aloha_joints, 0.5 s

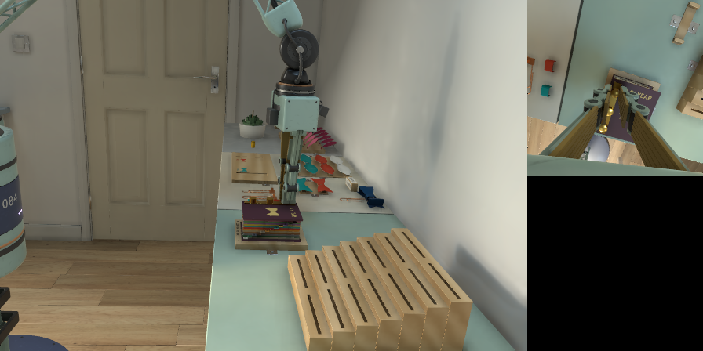R joints 2 45 102 0 33 -14, 816 -32 100, 0 0 -100, 20 -98 0, 16. Torso joints 149. Base. Camera 701 -1068 466, 5 95 -30, 100 -3 6
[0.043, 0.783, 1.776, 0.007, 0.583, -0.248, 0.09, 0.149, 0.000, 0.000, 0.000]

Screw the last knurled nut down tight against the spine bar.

[0.043, 0.782, 1.779, 0.005, 0.578, 0.585, 0.00, 0.149, 0.000, 0.000, 0.000]
